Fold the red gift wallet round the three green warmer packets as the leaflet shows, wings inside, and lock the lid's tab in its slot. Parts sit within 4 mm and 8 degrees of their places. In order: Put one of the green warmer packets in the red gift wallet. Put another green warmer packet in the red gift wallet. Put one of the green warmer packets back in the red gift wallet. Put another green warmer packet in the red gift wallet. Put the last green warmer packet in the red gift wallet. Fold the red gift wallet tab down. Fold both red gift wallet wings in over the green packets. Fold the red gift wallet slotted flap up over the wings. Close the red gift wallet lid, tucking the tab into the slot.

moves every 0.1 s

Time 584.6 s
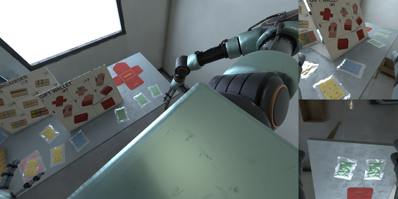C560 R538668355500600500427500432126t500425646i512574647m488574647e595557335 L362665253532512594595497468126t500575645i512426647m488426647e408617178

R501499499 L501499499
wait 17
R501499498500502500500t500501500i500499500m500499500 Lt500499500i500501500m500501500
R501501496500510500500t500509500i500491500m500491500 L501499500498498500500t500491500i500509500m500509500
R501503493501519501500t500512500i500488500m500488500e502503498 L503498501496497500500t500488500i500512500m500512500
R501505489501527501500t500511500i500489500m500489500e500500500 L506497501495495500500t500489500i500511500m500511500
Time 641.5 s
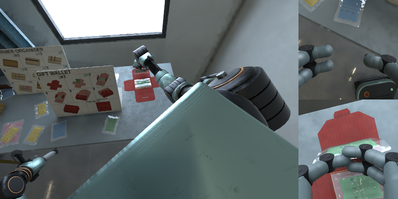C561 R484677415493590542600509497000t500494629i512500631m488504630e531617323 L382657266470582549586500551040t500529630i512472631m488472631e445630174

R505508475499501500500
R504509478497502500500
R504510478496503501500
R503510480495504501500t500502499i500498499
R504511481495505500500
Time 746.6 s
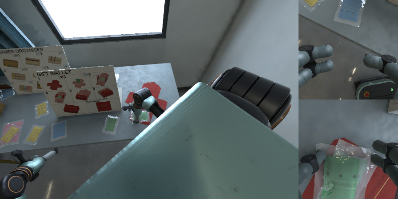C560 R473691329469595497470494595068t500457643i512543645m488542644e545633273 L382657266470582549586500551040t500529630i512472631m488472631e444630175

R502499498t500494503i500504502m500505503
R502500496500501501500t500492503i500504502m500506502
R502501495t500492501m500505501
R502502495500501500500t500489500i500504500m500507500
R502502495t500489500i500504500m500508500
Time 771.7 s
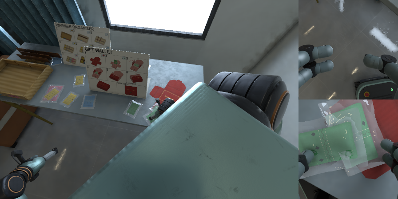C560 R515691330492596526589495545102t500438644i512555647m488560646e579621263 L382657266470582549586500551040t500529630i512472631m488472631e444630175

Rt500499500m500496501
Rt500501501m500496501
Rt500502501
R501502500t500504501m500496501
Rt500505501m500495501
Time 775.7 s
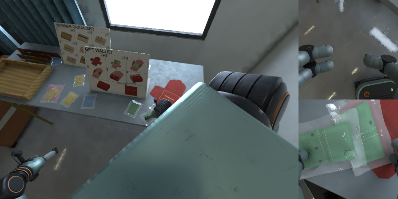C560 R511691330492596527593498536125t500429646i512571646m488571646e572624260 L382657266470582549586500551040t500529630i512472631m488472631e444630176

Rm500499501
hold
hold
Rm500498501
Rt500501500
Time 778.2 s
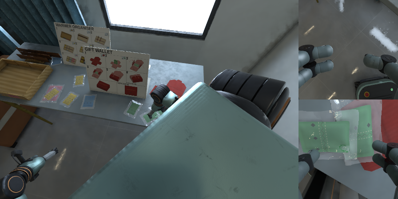C560 R512686331501600502583498555076t500449646i512541643m488543645e573626278 L382657266470582549586500551040t500529630i512472631m488472631e444630175

R501499500t500508498i500497496m500494494
Rt500509495
Rt500498500i500498499m500499499
Rt500503501i500496499m500496499
Rt500503497i500501500m500501500
Rt500508497i500498499m500498499
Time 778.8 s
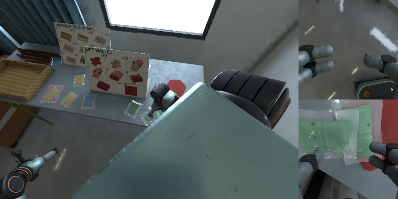C560 R512686331501600501583499556064t500457644i512537640m488537641e572626280 L382657266470582549586500551040t500529630i512472631m488472631e444630175

Rt500510497i500496499m500496499
Rt500500498i500502501m500501500
Rt500498498i500503501
hold
hold
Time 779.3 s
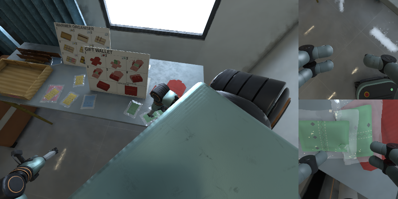C560 R512686331501600501583499556061t500460640i512539641m488538641e572626280 L382657266470582549586500551040t500529630i512472631m488472631e444630175

hold
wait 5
R499506498500501500500t500502500i500499500
R497513498500501499500t500506499i500495499m500496499
R497514498501501499500t500502499i500499500m500499500
R498511499t500506498i500495499m500495499
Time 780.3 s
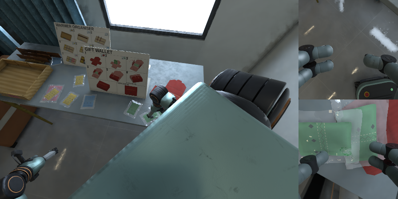C560 R511690331502600501584498555056t500463639i512537640m488537640e569627277 L382657266470582549586500551040t500529630i512472631m488472631e444630175

R500509498t500510498i500493499m500492499
R501507499500501500500t500512497i500491498m500491498
R501506499
R500506500t500492501i500505500m500506500
Rt500487501i500509499m500508499
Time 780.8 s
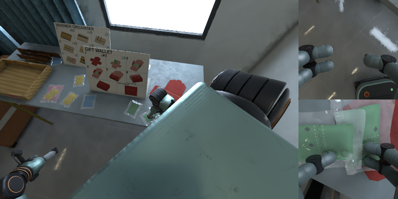C560 R511693331502600501584497554040t500473636i512529638m488530638e568628276 L382657266470582549586500551040t500529630i512472631m488472631e444630175

Rt500482504i500513503m500512503
R502503500t500485504i500512504m500512504
R504502501t500485505i500513506m500514507
R505502502t500488504i500513506m500512506
R505501502t500492503i500508504m500506504
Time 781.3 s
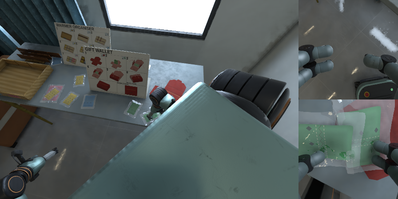C560 R512692332502600502584498554070t500456640i512544643m488544643e569628277 L382657266470582549586500551040t500529630i512472631m488472631e444630176

R505501501t500494504i500508505m500507505
R505501501t500501502i500505504m500505504
R505502501t500498503i500508504m500507504
R505504502499500501500t500497502i500510502m500508502
R505504502i500507500m500504500
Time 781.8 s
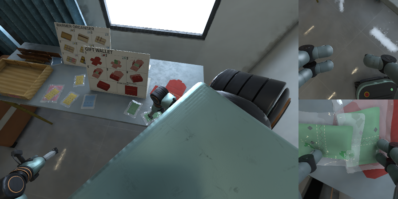C560 R513691333502600502584497554082t500451645i512550648m488550648e571627279 L382657267470582549586500551040t500529630i512472631m488472631e445630176

R506504502t500495501i500509499m500506499
R507506501m500504499
R506504502t500495500i500508498
R505505501t500495500m500502499
R505504502t500494500i500505499m500503499
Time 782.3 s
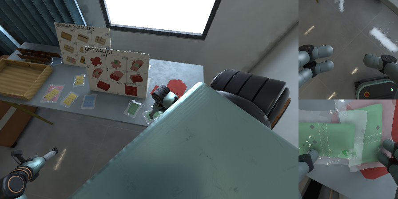C560 R515691333502600501584498554094t500445646i512559647m488553647e573626280 L382657266470582549586500551040t500529630i512472631m488472631e444630176

R504504502t500495500i500500499
R504504502i500498500m500505500
Ri500496500
hold
Rt500501500i500497501
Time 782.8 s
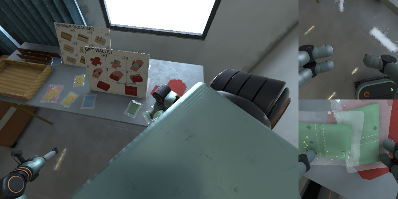C560 R516691334501600501584498554099t500441645i512557646m488556646e574625282 L382657266470582549586500551040t500529630i512472631m488472631e444630175

hold
hold
Rt500501500
Rt500501500
Rt500501500i500499500m500499500
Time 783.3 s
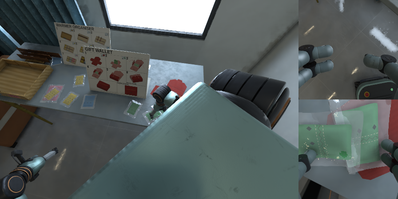C560 R516691334501600501584498554098t500442645i512556647m488558646e574625282 L382657266470582549586500551040t500529630i512472631m488472631e444630175

hold
R501503499
Rt500501501m500498501
Ri500501500
hold
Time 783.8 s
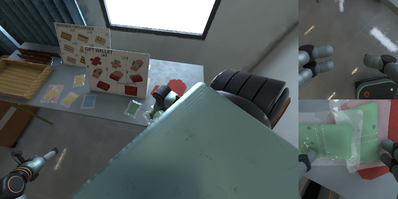C560 R516691334501600501584499554096t500443645i512555647m488557646e574625282 L382657266470582549586500551040t500529630i512472631m488472631e444630175

hold
Ri500501500
Rm500498500
Ri500501500
hold
Rm500498501
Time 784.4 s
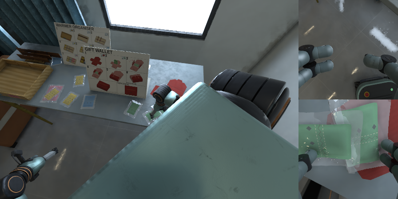C560 R516691334501600501584499554095t500443646i512555647m488556646e575625282 L382657266470582549586500551040t500529630i512472631m488472631e444630175

Rt500499500
Ri500501500
hold
Ri500502500
hold
hold
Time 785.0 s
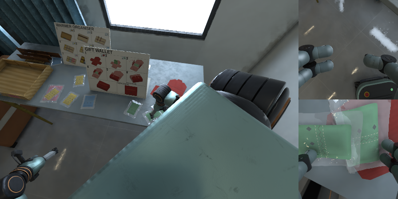C560 R516691334501600501584498554096t500443646i512557647m488556647e574625282 L382657266470582549586500551040t500529630i512472631m488472631e444630175

hold
Rm500497501
Rt500499500
hold
Rt500499499i500500499
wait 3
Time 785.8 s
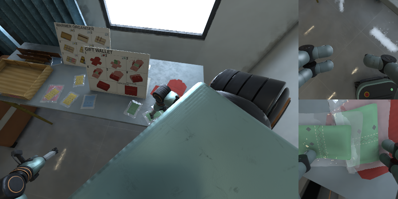C560 R516691334502600501584498554097t500442645i512556646m488556647e574625281 L382657266470582549586500551040t500529630i512472631m488472631e444630175

hold
Rt500500501
Ri500500501
Rm500498500
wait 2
Rt500501501
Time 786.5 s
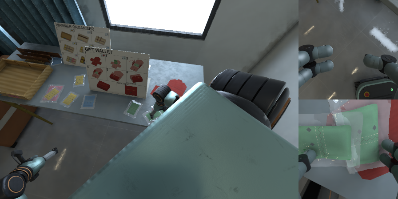C560 R516691334502600501584498554097t500442645i512556647m488556646e574625282 L382657266470582549586500551040t500529630i512472631m488472631e444630175

hold
Rm500498501
Rt500502500
Ri500499500
hold
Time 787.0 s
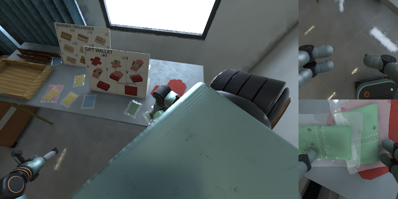C560 R516691334501600501584498554096t500443646i512556647m488556646e574625282 L382657266470582549586500551040t500529630i512472631m488472631e444630175

hold
hold
hold
hold
hold
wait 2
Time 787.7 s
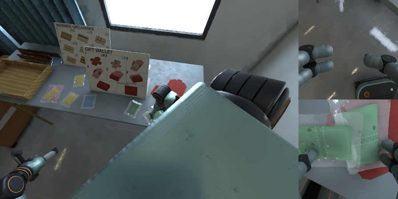C560 R516691334502600501584498554096t500443645i512556647m488556647e574625282 L382657266470582549586500551040t500529630i512472631m488472631e444630175

Rt500501501
hold
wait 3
R501503499500499500500t500501500
hold
hold
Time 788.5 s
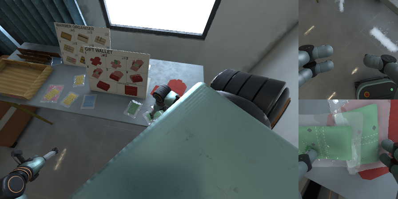C560 R516691334501600501584498554095t500443646i512556647m488556647e574625282 L382657266470582549586500551040t500529630i512472631m488472631e444630175

hold
Ri500500499
hold
hold
Rt500499500
Rt500497500i500503501m500500501
